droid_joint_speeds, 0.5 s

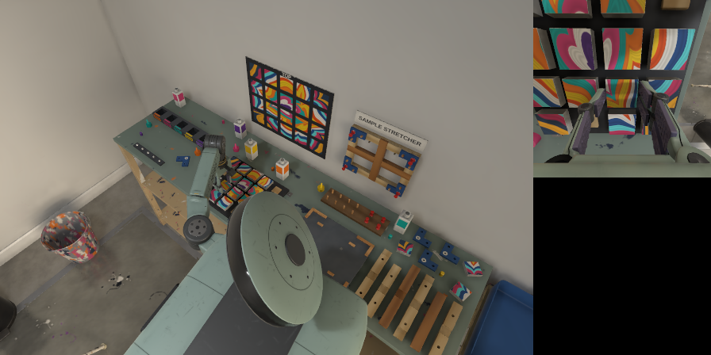R joints -93 97 84 70 85 98 120, 557 528 40, 0 0 -100, -99 14 0, 52. Torso joints 607. Base. Camera -84 -145 1162, 52 36 -77, 53 -85 -4

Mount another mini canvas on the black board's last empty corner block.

[-0.07, 0.11, -0.11, 0.39, -0.15, 0.08, -0.63, 0.48, 0.000, 0.000, 0.000, 0.000]
